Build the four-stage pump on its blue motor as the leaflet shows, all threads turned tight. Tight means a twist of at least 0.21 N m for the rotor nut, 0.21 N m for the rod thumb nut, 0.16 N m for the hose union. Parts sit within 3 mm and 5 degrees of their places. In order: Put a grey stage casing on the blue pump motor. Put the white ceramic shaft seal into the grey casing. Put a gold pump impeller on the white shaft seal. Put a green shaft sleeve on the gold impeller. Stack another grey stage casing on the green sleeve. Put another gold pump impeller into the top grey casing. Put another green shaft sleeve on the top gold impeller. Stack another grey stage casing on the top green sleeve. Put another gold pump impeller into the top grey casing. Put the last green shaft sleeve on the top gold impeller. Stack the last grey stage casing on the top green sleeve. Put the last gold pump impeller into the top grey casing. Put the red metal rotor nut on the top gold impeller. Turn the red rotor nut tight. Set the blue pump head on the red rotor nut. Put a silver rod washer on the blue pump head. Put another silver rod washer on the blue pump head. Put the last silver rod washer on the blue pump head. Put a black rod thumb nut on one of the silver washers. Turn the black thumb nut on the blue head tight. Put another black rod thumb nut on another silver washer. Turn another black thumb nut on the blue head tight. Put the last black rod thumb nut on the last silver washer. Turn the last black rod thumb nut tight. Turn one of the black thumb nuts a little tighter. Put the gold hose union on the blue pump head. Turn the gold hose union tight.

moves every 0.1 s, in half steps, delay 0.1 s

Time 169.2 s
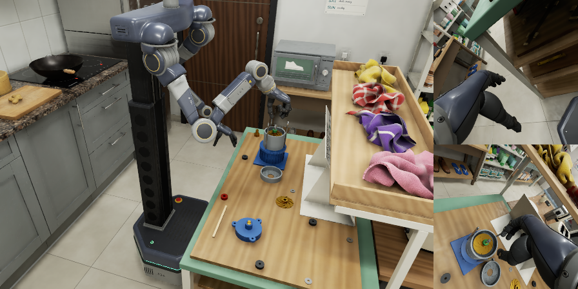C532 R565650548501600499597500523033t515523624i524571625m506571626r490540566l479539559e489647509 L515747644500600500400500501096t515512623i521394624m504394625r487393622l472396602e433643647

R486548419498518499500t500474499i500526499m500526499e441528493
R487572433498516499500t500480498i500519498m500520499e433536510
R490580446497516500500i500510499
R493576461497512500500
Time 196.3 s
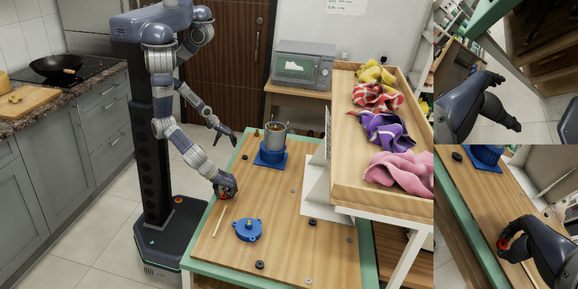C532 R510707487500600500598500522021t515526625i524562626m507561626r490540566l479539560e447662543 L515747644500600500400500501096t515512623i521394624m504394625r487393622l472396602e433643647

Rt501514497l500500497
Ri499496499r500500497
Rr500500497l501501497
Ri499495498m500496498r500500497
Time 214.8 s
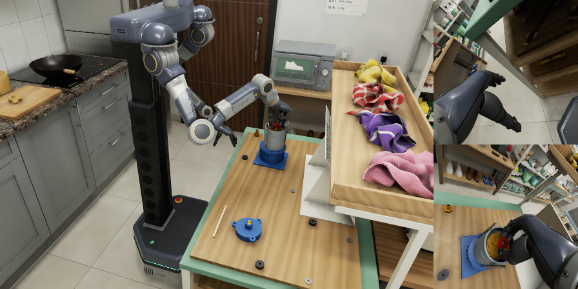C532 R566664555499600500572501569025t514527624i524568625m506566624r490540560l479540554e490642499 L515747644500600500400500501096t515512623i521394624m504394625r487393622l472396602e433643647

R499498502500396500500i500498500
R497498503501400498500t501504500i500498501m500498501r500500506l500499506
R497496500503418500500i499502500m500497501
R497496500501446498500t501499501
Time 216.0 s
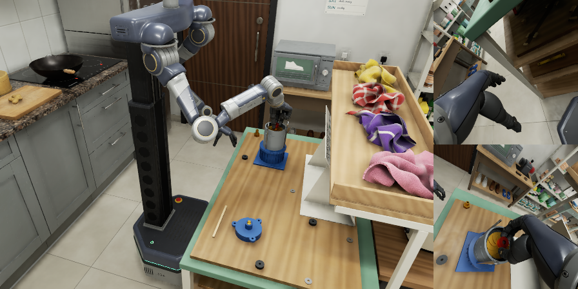C532 R566664555499600499575501566021t514530624i524566625m506565625r491540561l479540555e487644500 L515747644500600500400500501096t515512623i521394624m504394625r487393622l472396602e433643647

R499498502500582497500t503516495m500493497l500500498
R499498502498556499500t503512496i499495498m500495498r500500498
R500498503498510499500t501504499i500498499m500499499r500500501l500500501
R500498503500466500500t500499500i500501500m500501500r501500502
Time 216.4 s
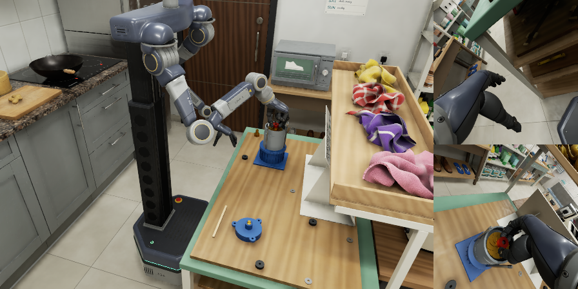C532 R566664555500600500598500521020t514529624i524565625m506564625r490540559l479540553e486647505 L515747644500600500400500501096t515512623i521394624m504394625r487393622l472396602e433643647

R499498502500430500500t500499500i500503500m500503500e505478465
R498500499498406499500t500499500i500503500m500503500
R498500499500398500500t500499500
R498498499500398500500
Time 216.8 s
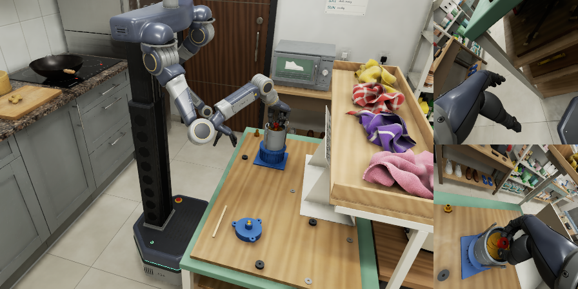C532 R566664555500600499572500569025t514527624i524567625m506567624r491540561l479540555e490641498 L515747644500600500400500501096t515512623i521394624m504394625r487393622l472396602e433643647

R498498499500396500500t500498500l500500501
R499498502500400500500t501505500i500498501m500498501r499500505l500499505
R499496502503418500500i500497501m500497501
R497498500503446500500i500496500m500496501
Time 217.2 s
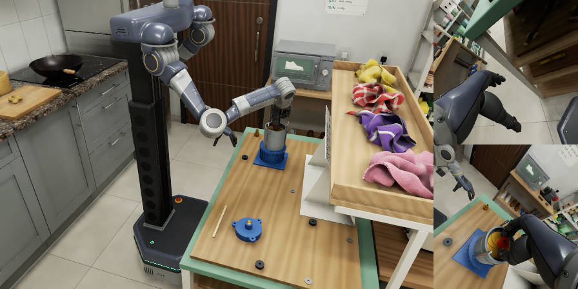C532 R566664555500600500506500600024t514528624i524567625m506567625r491540563l478539558e502630499 L515747644500600500400500501096t515512623i521394624m504394625r487393622l472396602e433643647

R497498500500490500500t500501500i500498500m500499500
R497498500498534499500t500507498i499497499m500497498l501500500
R497500500498570499500t500514496i499494498m500494497r500500497l501500497e451538475
R497500500500594500500t502519494i499492498m500492497
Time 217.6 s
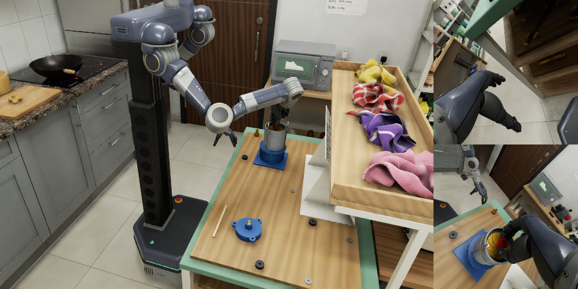C532 R566663555500600500502500600022t515529625i524565626m506566625r490540566l479539559e502631499 L515747644500600500400500501096t515512623i521394624m504394625r487393622l472396602e433643647

R497500500500602500500t502515496i499493498m500494498r500500497
R497500500500602500500t503516495m500493497r500500497l501500497
R499500502500602500500i498492498
R499498502501600498500r500500497
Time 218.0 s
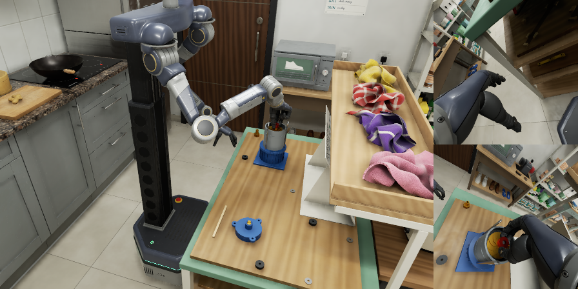C532 R566664555500600500575501566019t514531624i525565625m506565625r490540561l479539555e488643499 L515747644500600500400500501096t515512623i521394624m504394625r487393622l472396602e433643647

R500498500501582498500t503516495r500501497l500500498
R500498500500558500500
R500498500498532499500
Rr500501498l500501499
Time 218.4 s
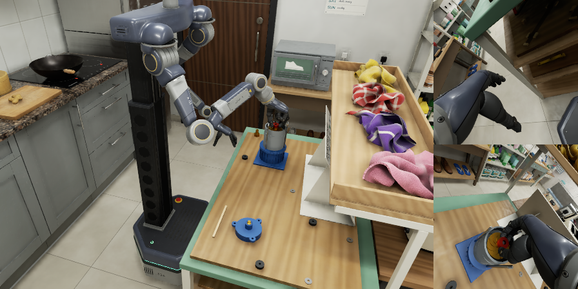C532 R566664555500600501598500518019t514530624i524564625m506565625r490541558l479539553e486647504 L515747644500600500400500501096t515512623i521394624m504394625r487393622l472396602e433643647

R500498500499502502500
hold
Rr499501499l500501499
R500498500500496500500t503513496i499495498m500495498
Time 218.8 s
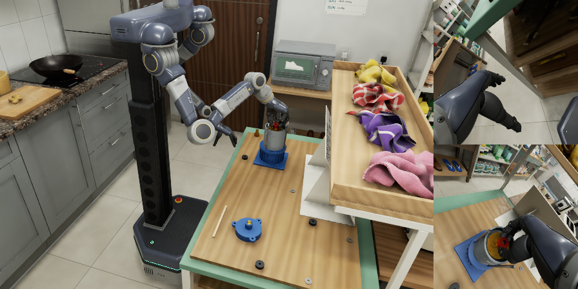C532 R566664555500600500599500515019t514530624i524564625m506564625r490541557l479540552e487647504 L515747644500600500400500501096t515512623i521394624m504394625r487393622l472396602e433643647

R500498500500478500500t501504499i500498500m500498500r500501500
R500498500498454499500t500499500i500501500m500501500r501499500l500499501e500486474
R500498500497428500500t499498500i500502500m500502500
R497500500499408502500t499498500i500504500m500504500
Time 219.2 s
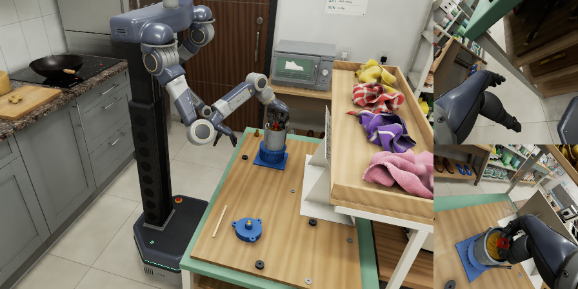C532 R566664555500600500592500539022t515528625i524565626m506565625r491541557l478540552e487644500 L515747644500600500400500501096t515512623i521394624m504394625r487393622l472396602e433643647

R498500499502398501500i500503500
R498498499502396501500m500501500
R497498500502396501500t500499500r499500503l501500502
R499498502502400501500t501505500i499495500m500497500r499499509l501499507
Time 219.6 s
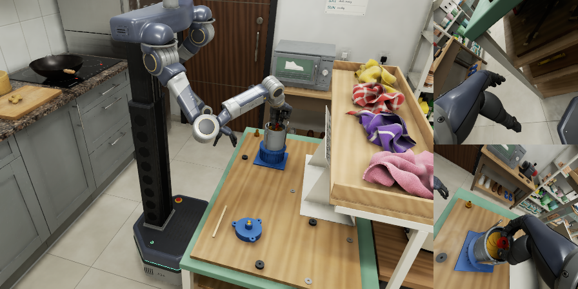C532 R566664555500600499540501592027t514526624i524568625m506568625r491541557l478540552e496634496 L515747644500600500400500501096t515512623i521394624m504394625r487393622l472396602e433643647

R499496502501420498500t501506500m500496500
R497496500501446498500i499494500m500496501r500500506
R497498500500490500500t500500499i500499500m500496501
R497500500500534500500t500505499i500496499m500499500
